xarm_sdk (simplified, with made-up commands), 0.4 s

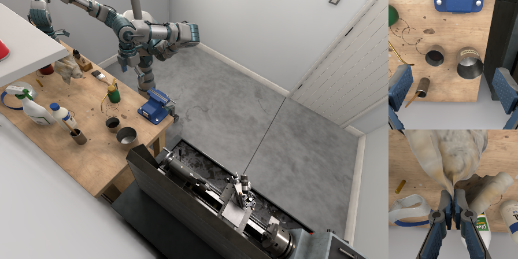R 513 -115 1098, 12 1 -99, -16 99 -1, 2. L 410 381 1232, 0 0 -100, 0 100 0, 96. Base. Camera 811 923 1837, -50 -22 -84, -59 80 15
right.set_servo_cartesian([513.1, -115.3, 1097.9, -179.6, 6.9, -170.8])
right.set_gripper_position(21)
left.set_servo_cartesian([410.3, 380.9, 1232.1, -179.9, -0.1, 180.0])
left.set_gripper_position(850)
base.move(0.0, 0.0, 0.0)

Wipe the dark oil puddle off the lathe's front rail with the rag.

right.set_servo_cartesian([509.0, -165.7, 1168.9, -179.5, 15.3, -174.0])
right.set_gripper_position(0)
left.set_servo_cartesian([410.5, 380.7, 1232.1, -179.9, -0.1, 180.0])
base.move(-0.1, 0.0, 0.0)
